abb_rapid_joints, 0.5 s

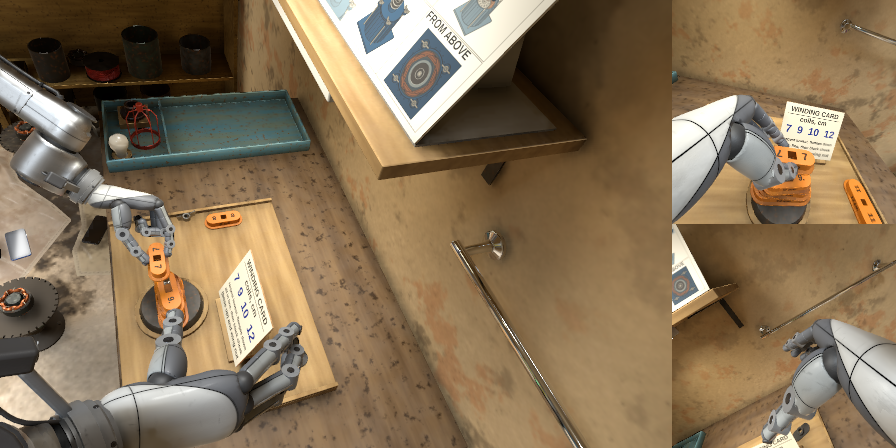R joints 77 80 -33 144 -123 93 -31, 516 -186 1249, 68 57 -45, 65 -76 2, 104, tips 9 -10 133, 25 112 135, 7 113 135, -11 113 131. L joints 90 76 -106 116 -131 4 -72, 549 124 979, -9 -75 -65, -99 12 1, 11, tips 15 -32 134, 16 -69 135, 7 -49 68, -11 -46 60. Torso joints 705. Camera 409 -359 1674, 51 39 -76, 75 -64 18
T_ROB_R: MoveAbsJ [77.2,79.9,-32.9,143.6,-122.7,92.9,-30.8], vmax, fine, tool0;
T_ROB_R: g_MoveTo 103.7;
T_ROB_R: Set_thumb [8.8,-9.9,133.1];
T_ROB_R: Set_index [24.9,112.2,134.9];
T_ROB_R: Set_middle [6.5,112.7,135.3];
T_ROB_R: Set_ring [-11.4,113.1,131.4];
T_ROB_L: MoveAbsJ [89.8,75.6,-105.7,116.5,-130.7,3.9,-72.1], vmax, fine, tool0;
T_ROB_L: g_MoveTo 10.9;
T_ROB_L: Set_thumb [15.5,-31.6,133.9];
T_ROB_L: Set_index [16.4,-68.8,134.8];
T_ROB_L: Set_middle [7.4,-48.6,68.2];
T_ROB_L: Set_ring [-10.7,-46.2,60.2];
Set_torso [705.4];

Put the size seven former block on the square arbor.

T_ROB_R: MoveAbsJ [77.2,79.9,-32.9,143.6,-122.7,92.9,-30.7], vmax, fine, tool0;
T_ROB_L: MoveAbsJ [80.9,74.1,-94.0,117.7,-132.5,10.6,-72.0], vmax, fine, tool0;
T_ROB_L: g_MoveTo 0.0;
T_ROB_L: Set_thumb [17.5,-53.7,126.9];
T_ROB_L: Set_index [19.9,-47.9,127.7];
T_ROB_L: Set_middle [7.4,-48.6,67.2];
T_ROB_L: Set_ring [-10.6,-45.5,60.8];
